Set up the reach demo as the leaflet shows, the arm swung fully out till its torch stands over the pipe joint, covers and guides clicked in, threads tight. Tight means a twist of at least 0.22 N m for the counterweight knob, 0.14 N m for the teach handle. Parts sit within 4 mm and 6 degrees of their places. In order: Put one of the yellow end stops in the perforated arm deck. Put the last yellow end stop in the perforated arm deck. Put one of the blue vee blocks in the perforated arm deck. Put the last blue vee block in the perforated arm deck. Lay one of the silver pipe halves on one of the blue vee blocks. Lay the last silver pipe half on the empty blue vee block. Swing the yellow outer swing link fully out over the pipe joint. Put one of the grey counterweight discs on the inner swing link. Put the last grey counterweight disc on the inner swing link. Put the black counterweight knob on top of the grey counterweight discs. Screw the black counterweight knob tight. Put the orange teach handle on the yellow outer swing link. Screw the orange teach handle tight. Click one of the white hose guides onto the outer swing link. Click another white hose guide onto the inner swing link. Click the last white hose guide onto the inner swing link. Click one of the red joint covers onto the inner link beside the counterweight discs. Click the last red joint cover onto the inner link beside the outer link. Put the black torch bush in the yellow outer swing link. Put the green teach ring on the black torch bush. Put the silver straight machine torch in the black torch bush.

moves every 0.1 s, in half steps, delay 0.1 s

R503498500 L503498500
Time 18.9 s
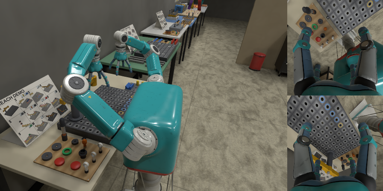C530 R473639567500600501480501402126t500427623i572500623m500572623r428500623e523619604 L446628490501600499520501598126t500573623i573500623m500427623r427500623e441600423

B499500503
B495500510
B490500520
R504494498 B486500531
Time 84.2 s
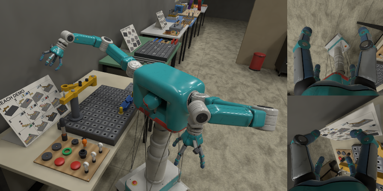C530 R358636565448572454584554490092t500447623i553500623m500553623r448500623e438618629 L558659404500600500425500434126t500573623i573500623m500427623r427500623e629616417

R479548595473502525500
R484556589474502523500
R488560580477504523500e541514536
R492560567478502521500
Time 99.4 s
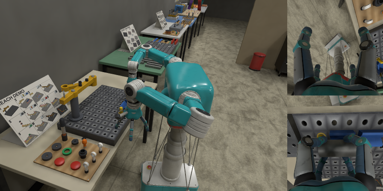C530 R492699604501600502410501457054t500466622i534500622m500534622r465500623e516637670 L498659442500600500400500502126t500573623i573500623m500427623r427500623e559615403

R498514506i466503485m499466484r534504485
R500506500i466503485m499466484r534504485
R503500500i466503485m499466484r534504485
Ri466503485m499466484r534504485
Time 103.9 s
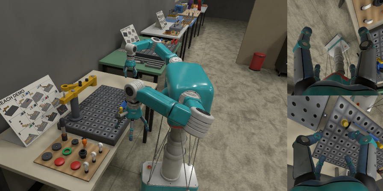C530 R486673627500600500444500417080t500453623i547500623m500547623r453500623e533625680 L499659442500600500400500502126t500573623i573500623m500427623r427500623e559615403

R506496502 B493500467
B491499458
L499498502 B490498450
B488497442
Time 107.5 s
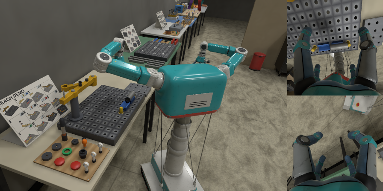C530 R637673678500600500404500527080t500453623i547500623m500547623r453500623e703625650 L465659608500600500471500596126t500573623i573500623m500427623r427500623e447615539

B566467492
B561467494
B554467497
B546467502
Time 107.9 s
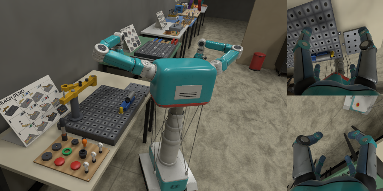C530 R639674701500600500406500535080t500453623i547500623m500547623r453500623e702625667 L461659647500600500479500598126t500573623i573500623m500427623r427500623e437615578

B537467507
B526467511
B514466515
hold
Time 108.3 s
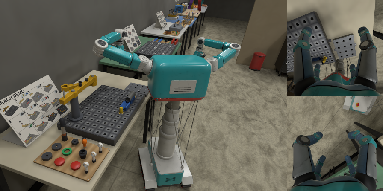C530 R640673714500600500408500540080t500453623i547500623m500547623r453500623e702625677 L461659669500600500484500599126t500573623i573500623m500427623r427500623e433615601

R499496494 L500496493
hold
hold
R503498500
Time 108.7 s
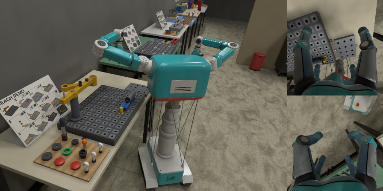C530 R637673717500600500407500536080t500453623i547500623m500547623r453500623e699625683 L459659665500600500480500598126t500573623i573500623m500427623r427500623e434615598

hold
hold
hold
L490490500496500502500t500497500i496500500m500503500r504500500 B500500500
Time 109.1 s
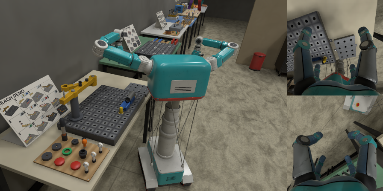C530 R637673717500600500407500536080t500453623i547500623m500547623r453500623e699625683 L459659665500600500480500598126t500573623i573500623m500427623r427500623e434615598

L477486501491500506500t500488500i488500500m500512500r512500500
L460498504483500510500t500488500i488500500m500512500r512500500
R503498495 L447516502477500515500t500490500i489500500m500511500r511500500
R505496493 L435532498472500519500t500493500i490500500m500510500r510500500
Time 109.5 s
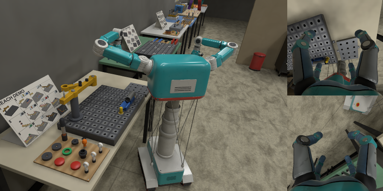C530 R636673718500600500407500536080t500453623i547500623m500547623r453500623e699625684 L453659666496600493480506598112t500563624i562500624m500437624r438500624e434615600

L426542494471500521500t500495500i496500500m500504500r504500500
L423548487471500521500t500495500i496500500m500504500r504500500
L425550479471500521500t500502500i495500500m500505500r505500500
R500496497 L428550471471500521500t500491501i478500499m500522499r522500499
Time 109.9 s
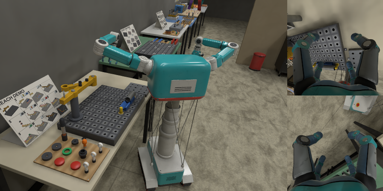C530 R637673717500600500407500536080t500453623i547500623m500547623r453500623e700625683 L438667665482594472478524595097t500555624i555500624m500445624r445500624e433617608

R497498500 L427550468471500521500t500498500i499500500m500501500r501500500
L428552464471500521500t500488499i487500499m500513499r513500499
L430550460471500521500t500502499i510500500m500491500r490500500
L433546456471500521500e498514513
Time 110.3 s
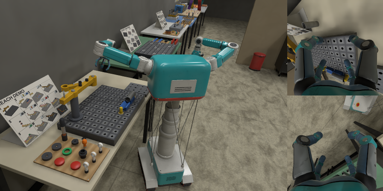C530 R637674717500600500407500536080t500453623i547500623m500547623r453500623e699625683 L422679657469582452473541587081t500549624i545500624m500455624r455500624e432621612

L434546451471500521500
L436544448471500521500
L438542442472500519500
L443538438472500519500
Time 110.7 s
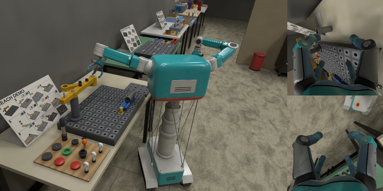C530 R637674717500600500407500537080t500453623i547500623m500547623r453500623e699625683 L407689647458564435466555576090t500552623i552500624m500449624r448500624e431625615

L447536433471500521500
L449534430471502521500
L453530425471502521500
L460526425472500519500
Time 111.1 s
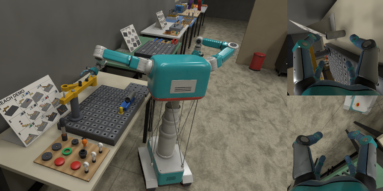C530 R637674717500600500407500536080t500453623i547500623m500547623r453500623e699625683 L395697633450541424457565563091t500552623i553500624m500448624r447500624e430631616

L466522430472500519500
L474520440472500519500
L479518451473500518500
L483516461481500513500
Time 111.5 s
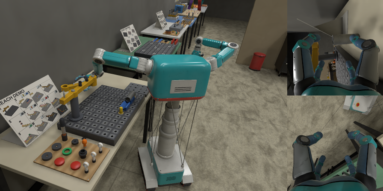C530 R637674717500600500407500536080t500453623i547500623m500547623r453500623e699625683 L387702618446516417447570548091t500552623i553500624m500448624r447500624e430638617

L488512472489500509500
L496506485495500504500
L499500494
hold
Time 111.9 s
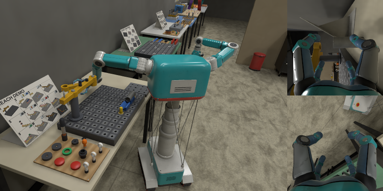C530 R637674717500600500407500537080t500453623i547500623m500547623r453500623e699625683 L385705612445503416442570541091t500552623i553500624m500448624r447500624e430643618

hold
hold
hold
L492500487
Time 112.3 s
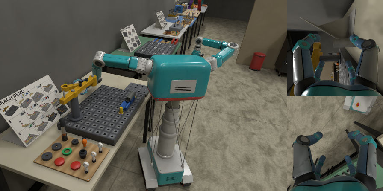C530 R637674717500600500407500537080t500453623i547500623m500547623r453500623e699625683 L385705612445503416442570541091t500552623i553500624m500448624r447500624e430643618

L485506472
L479514461498500499500
L475518456
L476520458
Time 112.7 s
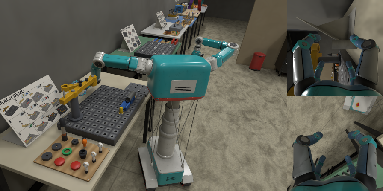C530 R637674717500600500407500536080t500453623i547500623m500547623r453500623e699625683 L382707607445503416442571541091t500552623i553500624m500448624r447500624e429644617

L477518464
L482514473
L489508480
L495502489
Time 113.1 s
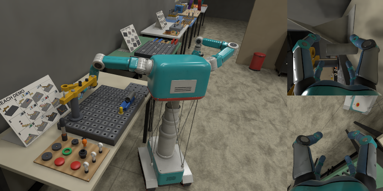C530 R637674717500600500407500536080t500453623i547500623m500547623r453500623e699625683 L377711599445503416442571540091t500552623i553500624m500448624r447500624e429647615

L498498496
hold
hold
L507490510e502490511
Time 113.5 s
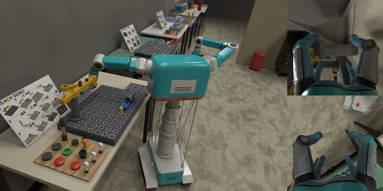C530 R637674717500600500407500537080t500453623i547500623m500547623r453500623e699625683 L376712598445503416442571540091t500552623i553500624m500448624r447500624e429647615

L515482523e502484514
L525474534e501482506
L525470530500496500500
L513472502502484501500
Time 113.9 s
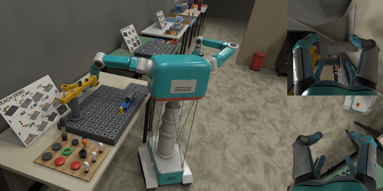C530 R637674717500600500407500536080t500453623i547500623m500547623r453500623e699625683 L380709604445503416443571541091t500552623i553500624m500448624r447500624e429645616

L500476473502472501500
L493484461500466500500
L492492470500468500500
L496496485500480500500
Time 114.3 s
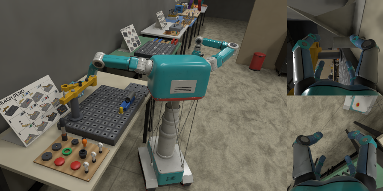C530 R637673717500600500407500536080t500453623i547500623m500547623r453500623e699625683 L381705599463504407435571528091t500552623i553500624m500448624r447500624e429644616

hold
hold
hold
L500498497
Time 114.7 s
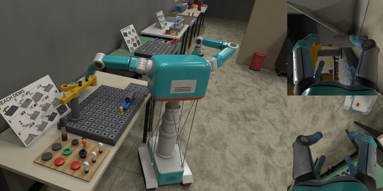C530 R637674717500600500407500537080t500453623i547500623m500547623r453500623e699625683 L381705597469504405434571524091t500552623i553500624m500448624r447500624e429646616

L498498496
L495504487
L490512476
L487520464
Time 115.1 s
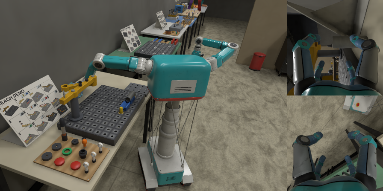C530 R637674717500600500407500537080t500453623i547500623m500547623r453500623e699625683 L380706596469503405433571524091t500552623i553500624m500448624r447500624e429646616

L484522457
L487520456
L488518462
L491514471
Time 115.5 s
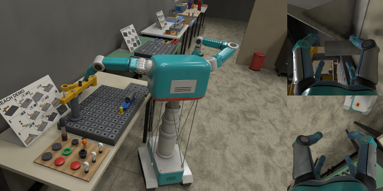C530 R637674717500600500407500536080t500453623i547500623m500547623r453500623e699625683 L377711587469503405433571524091t500552623i553500624m500448624r447500624e429650614

L492508480
L496502488
hold
hold
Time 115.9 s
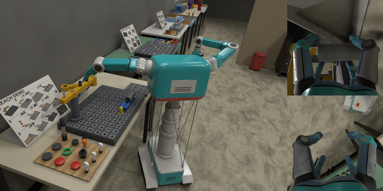C530 R637674717500600500407500536080t500453623i547500623m500547623r453500623e699625683 L375713583469504405434571524091t500552623i553500624m500448624r447500624e429652613

hold
L502496501t500493500i496500500m500504500r504500500
hold
Lt500495500
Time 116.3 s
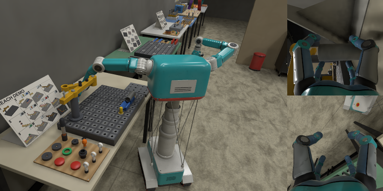C530 R637674717500600500407500536080t500453623i547500623m500547623r453500623e699625683 L375713584469504405434571525086t500549623i551500624m500450624r449500624e429652613

L500498500i496500500m500504500r504500500
Li496500500m500504500r504500500
Lt500499500i496500500m500504500r504500500
Lt500496500i495500500m500504500r505500500
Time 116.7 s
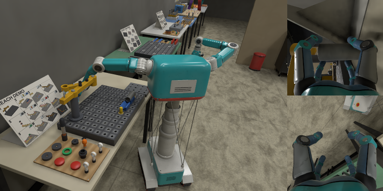C530 R637674717500600500407500536080t500453623i547500623m500547623r453500623e699625683 L375713584469504405434571525079t500546623i547500624m500454624r453500624e429652613

Lt500495500i495500500m500505500r505500500
Lt500495500i495500500m500505500r505500500
Lt500495500i495500500m500505500r505500500
Lt500495500i495500500m500505500r505500500
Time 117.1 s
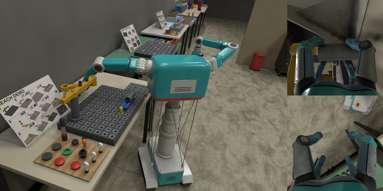C530 R637674717500600500407500536080t500453623i547500623m500547623r453500623e699625683 L375713584469504405434571525069t500541623i542500624m500459624r458500624e429652613

Lt500495500i495500500m500505500r505500500
Lt500495500i495500500m500506500r505500500
Lt500500499i499500500m500506500r506500500
Lt500495498i493500498m500507498r507500498
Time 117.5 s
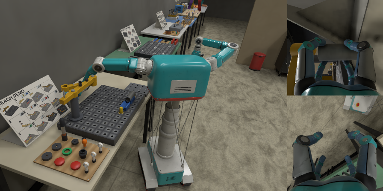C530 R637674717500600500407500536080t500453623i547500623m500547623r453500623e699625683 L375713584469504405434571525061t500537624i538500624m500463624r463500624e429652613

Lt500485495i479500493m500521493r520500493
Lt500475492i466500486m500532486r532500487
Lt500473490i463500483m500535483r534500484
L500494500i464500484
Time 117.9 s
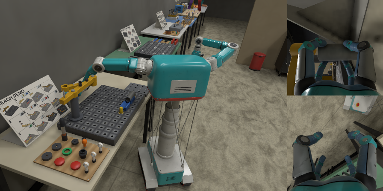C530 R637674717500600500407500536080t500453623i547500623m500547623r453500623e699625683 L375713584469504405434571525056t500535622i535500623m500466623r467500623e429652613

L500482500m500534484
L501468498
R501496498 L502454497
L501452498
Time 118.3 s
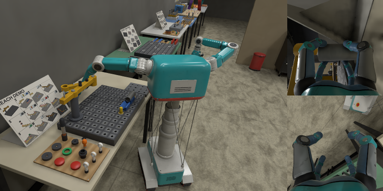C530 R637674717500600500407500536080t500453623i547500623m500547623r453500623e699625683 L375709584469504405434571525055t500534622i535500623m500466622r467500622e429649612

L498468499
L501486498
hold
hold
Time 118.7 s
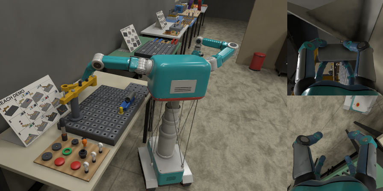C530 R637673717500600500407500536080t500453623i547500623m500547623r453500623e699625683 L375704584469504405434571525055t500534622i535500623m500466622r467500622e428644610

L510498510506500499500
L521500522511500498500
L532500535520500497500
L539498542528500495500
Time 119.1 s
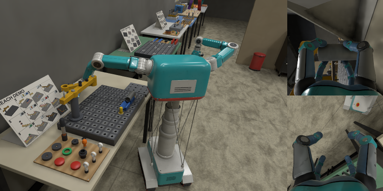C530 R637673717500600500407500536080t500453623i547500623m500547623r453500623e699625683 L378705587469509406434570529055t500534622i535500623m500466622r467500622e428642609

L545488551532498496500
L548478556535498495500
L549470559536498494500
L549466559536498494500
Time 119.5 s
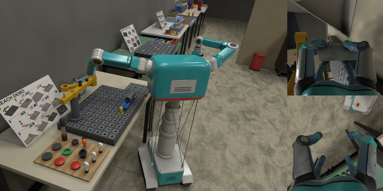C530 R637673717500600500407500536080t500453623i547500623m500547623r453500623e699625683 L388704599470534411437563545055t500534622i535500623m500466622r467500622e429633604

L551462560536496494500
L549458562535496495500
L548456561535496493500
L547454562535496493500
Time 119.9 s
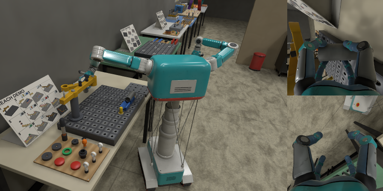C530 R637673717500600500407500536080t500453623i547500623m500547623r453500623e699625683 L399697612474557422438552559055t500534622i535500623m500466622r467500623e431626597

L545450564535494493500
L545446564535494493500
L545444564535496493500
L546444567535496493500
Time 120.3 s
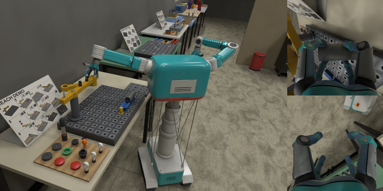C530 R637674717500600500407500536080t500453623i547500623m500547623r453500623e699625683 L409687627480577439439539569055t500534622i535500623m500466622r467500623e432621592

L546442567536494491500
L545438568536494491500
L545436568536494491500
L545436571536494491500
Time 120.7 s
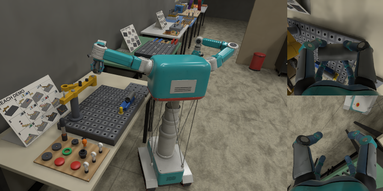C530 R637673717500600500407500536080t500453623i547500623m500547623r453500623e699625683 L419676642487591461438523575055t500534622i535500623m500466622r467500623e433619591

L544440570534494490500i465501484m501534484r533501484
L540444568534494490500i465501484m501534484r533501484
L535452561534494490500i465501484m501534484r533501484
L531458554531496490500i465501484m501534484r533501484
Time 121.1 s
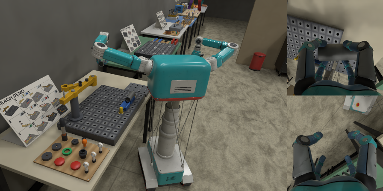C530 R637674717500600500407500536080t500453623i547500623m500547623r453500623e699625683 L428664658495599485435508576055t500534622i535500623m500466622r467500622e433618593

L526468543522496493500i465501484m501534484r533501484
L520476531515498496500i465501484m501534484r533501484
L510484517i465501484m501534484r533501484
Li465501484m502534484r533501484
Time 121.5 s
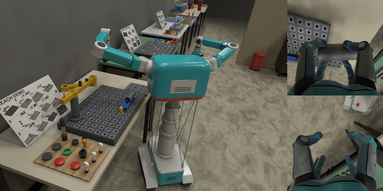C530 R637674717500600500407500536080t500453623i547500623m500547623r453500623e699625683 L433659667500600499434500575055t500534622i535500623m500466622r467500622e433617595

Li465501484m502534484r533501484
Li465501484m502534484r533501484
L501496498i465501484m502534484r533501484
Li465502484m502534484r533502484 B495500501
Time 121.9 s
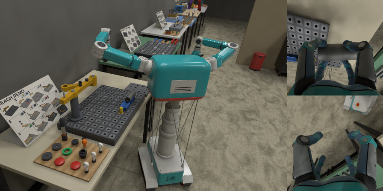C530 R637674717500600500407500536080t500453623i547500623m500547623r453500623e699625683 L433659667500600500434500575055t500534622i535500623m500466622r467500622e433617595

Li465502484m502534484r533502484 B486500502
L501492491503498500500i465502484m502534484r533502484 B476500502
Li465502484m502534484r533502484 B467500501
Li465502484m502534484r533502484 B458501501
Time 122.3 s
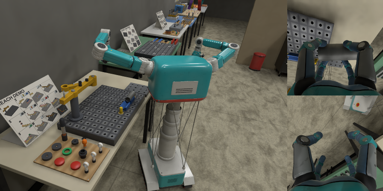C530 R637673711500600500406500535080t500453623i547500623m500547623r453500623e700625678 L434659658500600500432500574055t500534622i535500623m500466622r467500622e435617588

L501496498i465502484m502534484r533502484 B450501503
Li465502484m502534484r533502484 B443501506
Li465502484m502534484r533502484 B438500509
Li465502484m502534484r533502484 B434500511
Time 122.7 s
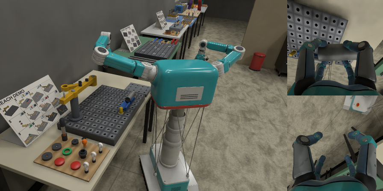C530 R641673689500600500406500534080t500453623i547500623m500547623r453500623e704625659 L438659635500600500432500573055t500534622i535500623m500466622r467500622e440617566

Li465502484m502534484r533502484 B431501511
Li465502484m502534484r533502484 B430501512
Li465502484m502534484r533502484 B431500514
Li465502484m502534484r533502484 B434501513
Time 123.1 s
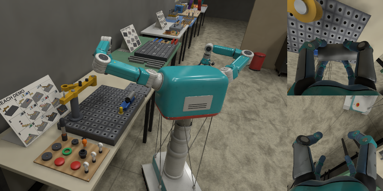C530 R645673662500600500405500532080t500453623i547500623m500547623r453500623e709625633 L444659602500600500430500571055t500534622i535500623m500466622r467500622e447617535

Li465502484m502534484r533502484 B439501511
Li465502484m502534484r533502484 B444501513
Li465502484m502534484r533502484 B450501513
Li465502484m502534484r533502484 B458501512
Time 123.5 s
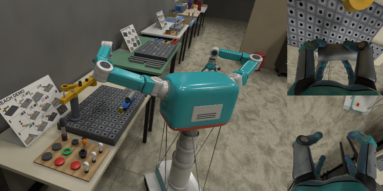C530 R650674638500600500405500531080t500453623i547500623m500547623r453500623e714625610 L450659576500600500429500570055t500534622i535500623m500466622r467500623e454617506

Li465502484m502534484r533502484 B468501512
Li465502484m502534484r533502484 B478501512
Li465502484m502534484r533502484 B487501511
Li465502484m502534484r533502484 B496501511
